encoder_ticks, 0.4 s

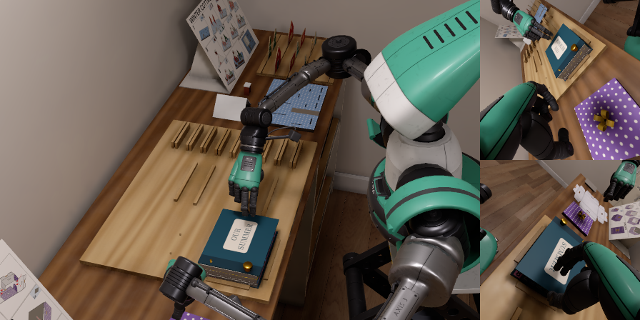R joints 94 69 -97 122 104 -50 -35, 396 -136 899, 0 -1 -100, 17 99 -1, 34, tips 15 22 125, 23 72 126, 7 71 126, -10 41 66, -22 39 59. L joints 76 64 -67 95 113 -70 -83, 517 225 940, 29 -6 -95, 20 98 1, 18, tips 17 -23 107, 17 -70 108, 6 -44 74, -10 -40 66, -21 -39 59. Torso joints 238. Base. Camera 349 1049 1923, 5 -80 -60, -100 -7 0
3113,2836,948,3441,3226,1474,1648,34,15,22,125,23,72,126,7,71,126,-10,41,66,-22,39,59,2914,2771,1285,3131,3333,1256,1105,18,17,-23,107,17,-70,108,6,-44,74,-10,-40,66,-21,-39,59,238,0,0,2048

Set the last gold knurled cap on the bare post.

3092,2993,949,3486,3158,1520,1743,34,15,22,125,23,72,126,7,71,126,-10,41,66,-21,39,58,2915,2771,1285,3131,3333,1256,1105,18,17,-24,107,17,-70,108,6,-43,74,-10,-41,65,-22,-39,59,238,0,0,2048
